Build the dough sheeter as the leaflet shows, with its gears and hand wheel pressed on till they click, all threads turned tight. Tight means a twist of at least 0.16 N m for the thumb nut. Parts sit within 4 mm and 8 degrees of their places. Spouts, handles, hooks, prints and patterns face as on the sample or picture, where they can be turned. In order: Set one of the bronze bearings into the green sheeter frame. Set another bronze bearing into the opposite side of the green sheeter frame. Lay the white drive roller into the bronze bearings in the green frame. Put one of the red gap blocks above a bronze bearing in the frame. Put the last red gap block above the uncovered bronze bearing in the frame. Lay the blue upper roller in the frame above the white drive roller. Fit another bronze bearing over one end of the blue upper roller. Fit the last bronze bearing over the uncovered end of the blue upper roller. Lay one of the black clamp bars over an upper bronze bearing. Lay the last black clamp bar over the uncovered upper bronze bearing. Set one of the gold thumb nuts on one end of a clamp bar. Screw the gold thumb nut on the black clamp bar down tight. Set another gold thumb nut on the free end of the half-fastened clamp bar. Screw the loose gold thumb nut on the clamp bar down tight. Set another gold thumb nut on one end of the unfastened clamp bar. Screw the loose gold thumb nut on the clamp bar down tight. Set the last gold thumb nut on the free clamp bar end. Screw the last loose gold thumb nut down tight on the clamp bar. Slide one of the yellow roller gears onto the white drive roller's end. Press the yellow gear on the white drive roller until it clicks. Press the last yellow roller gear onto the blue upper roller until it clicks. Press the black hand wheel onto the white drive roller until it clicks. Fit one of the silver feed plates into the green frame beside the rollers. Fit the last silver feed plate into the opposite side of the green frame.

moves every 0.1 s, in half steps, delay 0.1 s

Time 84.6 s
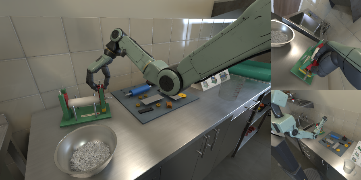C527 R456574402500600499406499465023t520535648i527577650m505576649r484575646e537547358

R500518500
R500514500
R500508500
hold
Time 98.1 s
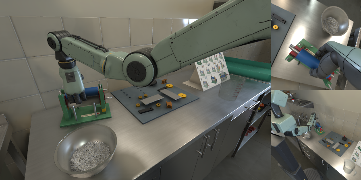C527 R433577396481574564523567429045t519524649i527588650m505588650r484587646e508529343

Rm500506500r500506500
Rt500496500i500503500m500503500
Rt501500500m500499500
Rt500501500m500499500
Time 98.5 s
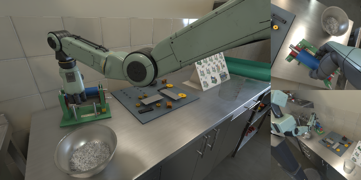C527 R433577396481574564523567429056t520519649i527593650m505593650r484594646e508529343

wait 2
R502492494
R503482485
R507470473
R515462464502500501500t500502500i500497500m500498500r500498500
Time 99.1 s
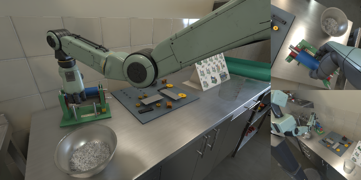C527 R434575395481574564523567429055t519519649i527593650m505593650r484594646e508530342

R527478468504502508500t500505500i500494500m500495500r500495500
R538500478507504515500r500495500
R543510484507506517500t500505500i500495500m500495500r500495500
R546512483507506517500t500501500m500499500
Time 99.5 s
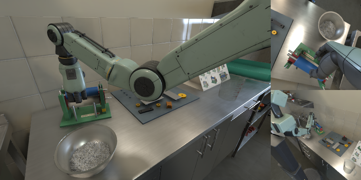C527 R439571388477571566518570431047t519523649i527588650m505589650r484590646e514540337

R556510486506508519500t501509499i500493499m500497500
R569510489505510521500t500501500i500500499m500499500
R577510491505512521500t500501500i500501500
R589512502501518520500
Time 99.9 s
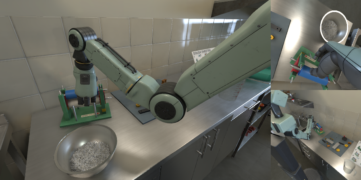C527 R451573385471564571503575434037t520529648i527583650m505586650r484587646e529555332

R603514516493526520500
R609520533487532518500
R609526547482538515500
R606530550476542513500
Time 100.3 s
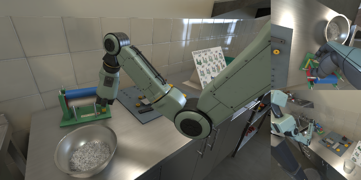C527 R473575388474563574480571432040t520527649i527586650m505586650r484587646e548566329

R606530548474544513500
R609528540474546513500
R612524532474546516500
R612520525473546518500
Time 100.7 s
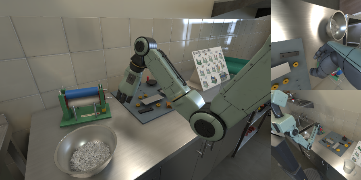C527 R498582398490574566450553432040t520527649i527586650m505586650r484587646e562571331

R611516517473548518500
R607514507473548518500
R602512498475548519500
R597506490476548520500
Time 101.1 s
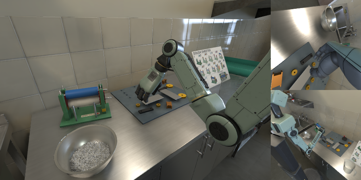C527 R523587401499586551421530446040t520527649i527586650m505586650r484587646e575574327

R594500485475546522500
R584500488472546522500
R572504495471546521500
R554516514469542517500
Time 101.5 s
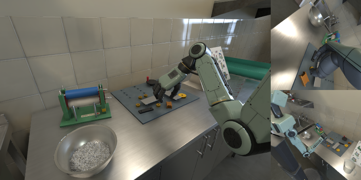C527 R544587398498595533403506475040t520527649i527586650m505586650r484587646e583576320

R536526540465540515500
R517532559465534512500
R498534565471522506500
R489528554479512502500
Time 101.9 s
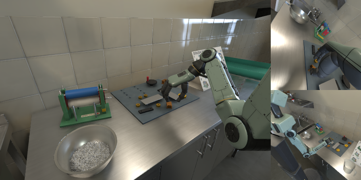C527 R552593404491599508401491505040t520527649i527586650m505586650r484587646e586575325

R489516534488506499500
R491506516497502498500
hold
R500500500
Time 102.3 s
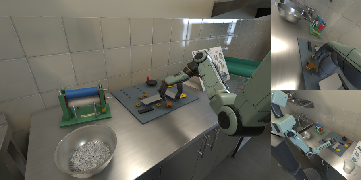C527 R550597412491600497401491513040t520527649i527586650m505586650r484587646e586572334

R500500500500500500500
hold
R500500500
hold
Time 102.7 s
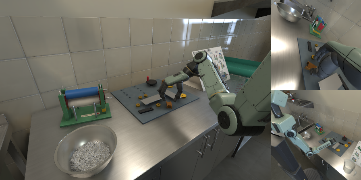C527 R550597412491600497401491513040t520527649i527586650m505586650r484587646e586572334

R500506500
R500514500
R498522499
R497528500
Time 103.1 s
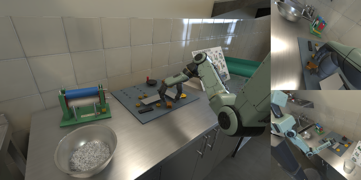C527 R550599412491600497401491513040t520527649i527586650m505586650r484587646e586573334

R498528499
R500522500
R500512500502502501500
R500504500
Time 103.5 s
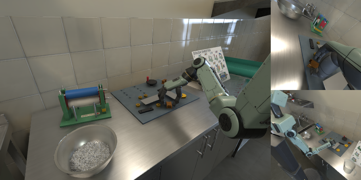C527 R550605412491600497401491513040t520527649i527586650m505586650r484587646e586573332

R500500500500500500500
Ri500499500r500499500
Rt500503500i500496500m500496500r500495500
Rt500507500i500492500m500493500r500492500
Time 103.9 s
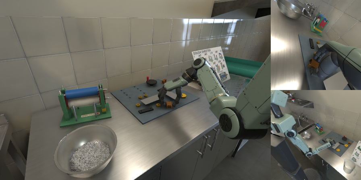C527 R550605412491600497401491513040t520527649i527585650m505586650r484586646e586573332

Rt500510500i500494500m500490500r500494500
Rt500504500i500494500m500495500r500494500
Rt500498500i500496500m500495500r500496500
Rt501514496i500491497m500497498r500494500
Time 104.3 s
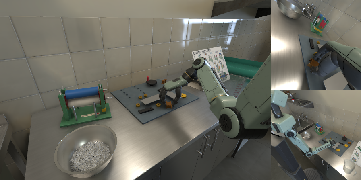C527 R550605412491600498401491513026t520533649i527578650m505578650r484578646e586573332

Rt503530490i499484495m500493497
Rt504537486i499482493m500492496
Rt503533488
Ri500480493m501490496r500498499
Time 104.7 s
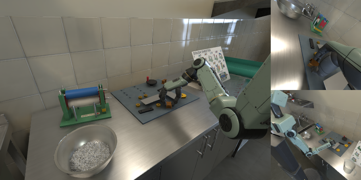C527 R550605412491600497401491513022t520536648i527577650m505577649r484574646e586573332

Rt503530489
Rt502528490i500482494m501491497
Rt502525492i500484495m500492497r500499500
R500494500t502524492i499485495
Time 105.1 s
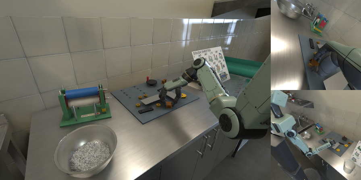C527 R550605412491600497401491513023t520535648i527577650m505577650r484573645e586573332

R500484500t501522493i499485496
R497468500i499486496m500493498
R493452503t501521494
R468446511500494500500
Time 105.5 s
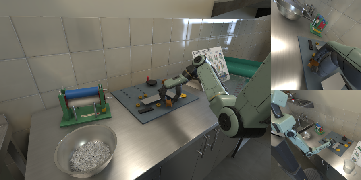C527 R549600412491600498401491513023t520535648i527577650m505577650r483573646e586573332

R431454525500488500500t501520494i500487496
R404458533501486498500t501519494i500488496
R390458531500486500500t501518495m501494498
R385456522500484500500i500489497
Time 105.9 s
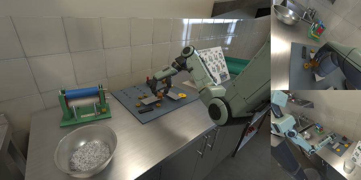C527 R533590418492600497400492505023t520535648i527577650m505577650r484573646e581569343

R384454512500484500500i500488497
R386450503502486501500t501519494
R385450497500486503500
R385450490500486503500
